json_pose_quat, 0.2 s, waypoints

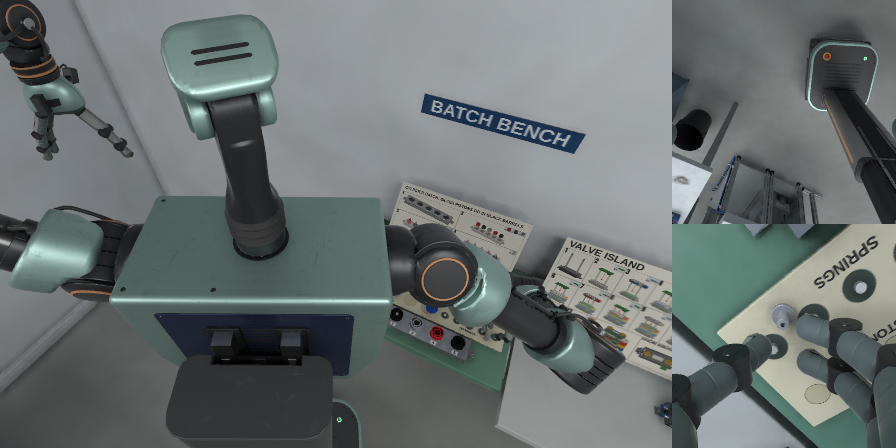R 249 -570 856, 0 0 -100, 89 45 0, 14, tips 0 -16 145, 12 15 147, -12 15 146. L 338 391 1446, 0 0 -100, 0 -100 0, 126, tips 0 75 145, 12 -74 147, -12 -74 147. Base. Camera -235 -92 1882, 66 0 -75, 0 -100 1
{"right": {"position": [0.249, -0.570, 0.856], "rotation": [0.001, -0.524, -0.852, -0.001], "gripper": 0.014, "thumb": [0.000, -0.016, 0.145], "index": [0.012, 0.015, 0.147], "middle": [-0.012, 0.015, 0.146]}, "left": {"position": [0.338, 0.391, 1.446], "rotation": [0.001, 1.000, 0.000, -0.001], "gripper": 0.126, "thumb": [0.000, 0.075, 0.145], "index": [0.012, -0.074, 0.147], "middle": [-0.012, -0.074, 0.147]}, "base": [0.000, 0.000, 0.000]}

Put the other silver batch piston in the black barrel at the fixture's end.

{"right": {"position": [0.249, -0.570, 0.855], "rotation": [0.001, -0.522, -0.853, -0.001], "gripper": 0.015, "index": [0.012, 0.016, 0.147]}}
